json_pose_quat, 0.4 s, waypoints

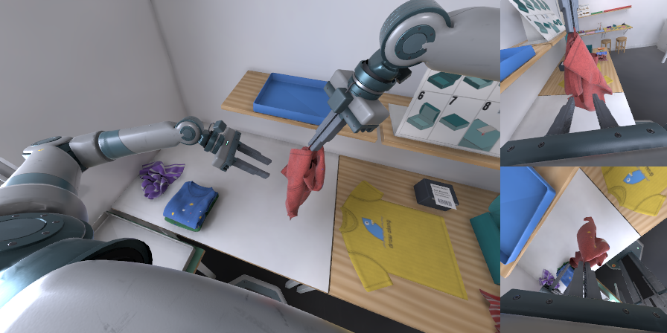R 500 -33 1252, 1 25 -97, -82 -54 -15, 3. L 486 87 1119, 13 -86 -50, -99 -13 -3, 44. Base. Head 18 52. Camera 128 24 1594, 58 19 -79, 31 -95 0
{"right": {"position": [0.500, -0.033, 1.252], "rotation": [0.116, -0.877, 0.463, 0.055], "gripper": 0.003}, "left": {"position": [0.486, 0.087, 1.119], "rotation": [0.321, 0.646, -0.575, 0.386], "gripper": 0.044}, "base": [0.000, 0.000, 0.000], "head": [0.315, 0.909]}

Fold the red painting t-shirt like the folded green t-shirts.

{"right": {"position": [0.500, -0.033, 1.253], "rotation": [0.117, -0.877, 0.463, 0.055], "gripper": 0.001}, "left": {"position": [0.503, 0.075, 1.122], "rotation": [0.323, 0.629, -0.612, 0.354]}}
